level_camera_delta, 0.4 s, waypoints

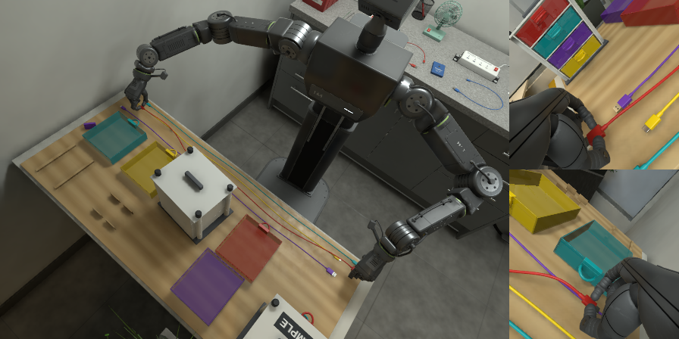R -314 957 811, 6 100 -7, -56 -3 -83, 1, tips 15 29 91, 15 48 92, 5 38 53, -9 35 47, -18 35 43. L 454 960 216, -2 100 -3, 71 4 71, 5, tips 15 -26 91, 16 -50 92, 5 -37 53, -8 -35 47, -18 -35 43. Base. Camera 1010, 12 85 51, 99 -14 0

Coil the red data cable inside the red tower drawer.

R575361451471498497499t503520486i505480484m500500500r500500500l500500500 L520368503486519517495t502479487i503520486m500500500r500501500l500500500 B500500500
